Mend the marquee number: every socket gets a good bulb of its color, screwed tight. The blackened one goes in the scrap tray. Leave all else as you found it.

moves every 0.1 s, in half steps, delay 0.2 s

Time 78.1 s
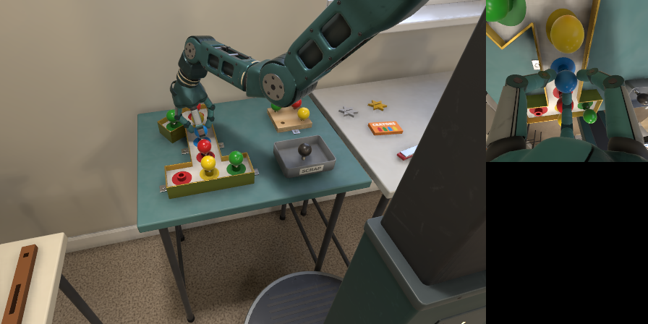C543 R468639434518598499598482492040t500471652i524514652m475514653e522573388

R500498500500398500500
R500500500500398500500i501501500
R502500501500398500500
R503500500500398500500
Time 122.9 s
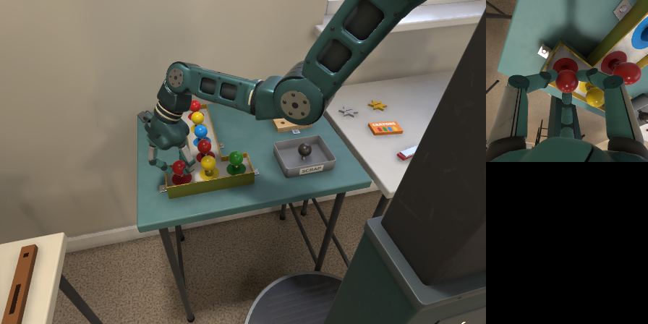C543 R458639396508600503593491535035t500473653i523513652m478513651e527570368

R507434497t500488500i510506501m489506501
R511422495500498500500t500484500i514508501m485509501
R521422491500498500500t500483500i516510501m483510501
R532430486t500488500i512507500
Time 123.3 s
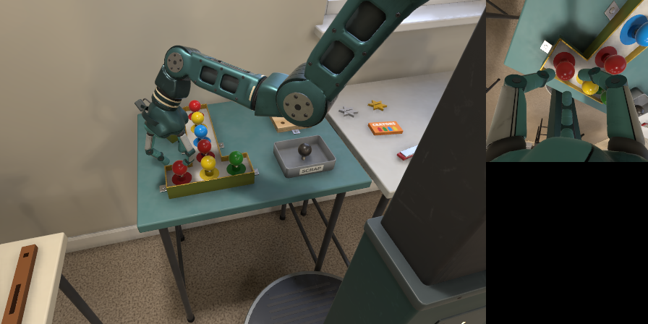C543 R459627395508600503593492536052t500464653i529517652m471517652e529571367

R536448484
R533462484
R524474490
R513484495
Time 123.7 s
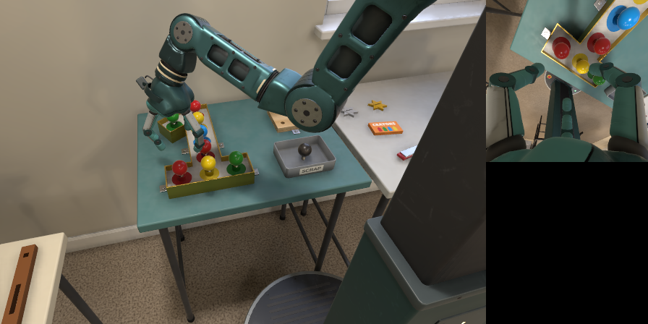C543 R466613392507600503593492536083t500450653i543525653m457525653e533573365

R505494496
hold
R500500500
hold
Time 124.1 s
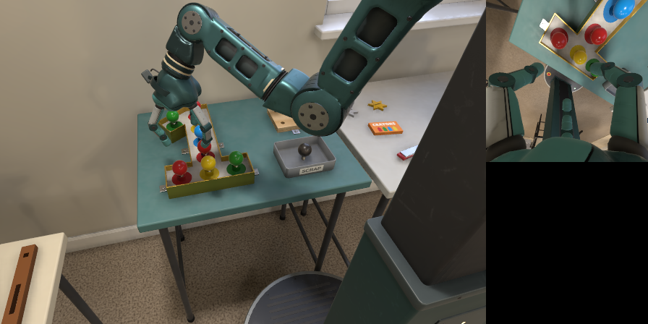C543 R468610391508600503593492536084t500450653i544525653m456525653e534574365

hold
R500500500500498500500
hold
hold
hold
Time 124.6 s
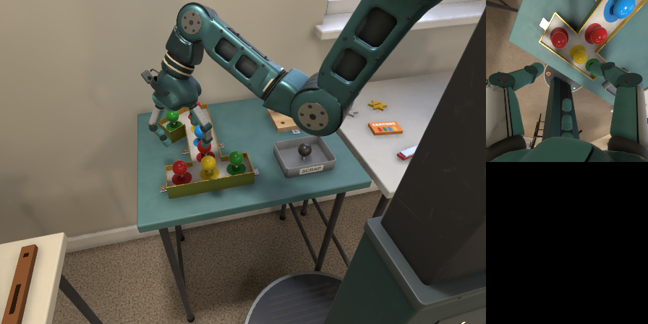C543 R468610391508600503592491537084t500450653i544525653m456525653e534573365

hold
hold
hold
hold
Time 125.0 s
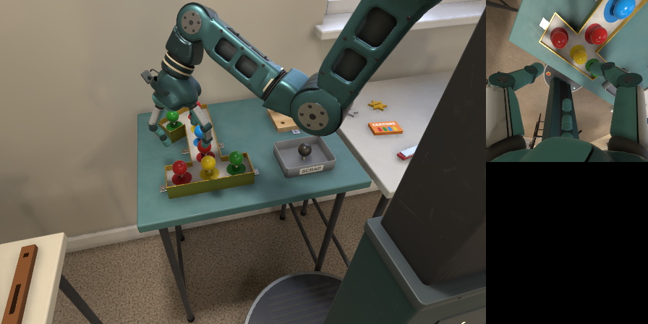C543 R468610391508600503592491537084t500450653i544525653m456525653e534573365

hold
hold
hold
hold
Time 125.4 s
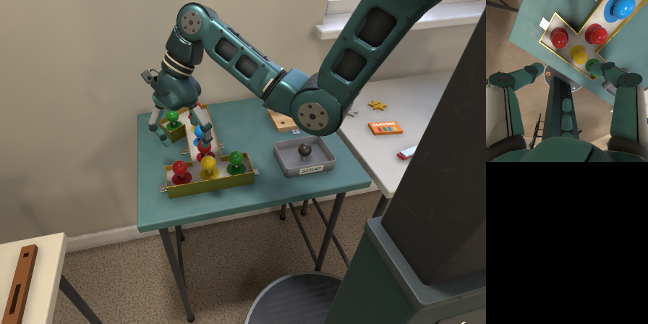C543 R468610391508600503592492537084t500450653i544525653m456525653e534573365

done
